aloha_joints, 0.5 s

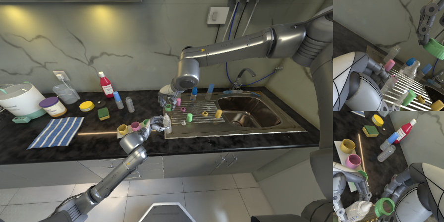R joints 104 51 -95 108 -100 48 -145, 562 -24 1081, 7 -16 -98, 66 75 -7, 29, tips 15 27 134, 27 73 135, 7 73 135, -11 46 60. L joints 8 22 -42 120 1 -36 100, 550 -15 957, 20 -93 -31, -98 -21 1, 33, tips 14 -25 134, 25 -74 135, 6 -75 135, -11 -74 131. Torso joints 768. Camera 137 -2 1470, 71 -2 -70, -3 -100 0
[0.146, 0.388, -0.732, 2.097, 0.024, -0.627, 1.754, 0.32, 0.014, -0.025, 0.134, 0.025, -0.074, 0.135, 0.006, -0.075, 0.135, -0.011, -0.074, 0.131, 1.819, 0.886, -1.663, 1.880, -1.752, 0.832, -2.533, 0.28, 0.015, 0.027, 0.134, 0.027, 0.073, 0.135, 0.007, 0.073, 0.135, -0.011, 0.046, 0.060, 0.768]

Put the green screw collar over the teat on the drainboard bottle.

[0.145, 0.388, -0.732, 2.096, 0.024, -0.626, 1.754, 0.18, 0.013, -0.066, 0.117, 0.022, -0.050, 0.127, 0.006, -0.062, 0.130, -0.010, -0.069, 0.130, 1.799, 0.827, -1.686, 1.905, -1.840, 0.808, -2.441, 0.14, 0.019, 0.068, 0.116, 0.023, 0.051, 0.127, 0.006, 0.052, 0.126, -0.011, 0.046, 0.060, 0.768]
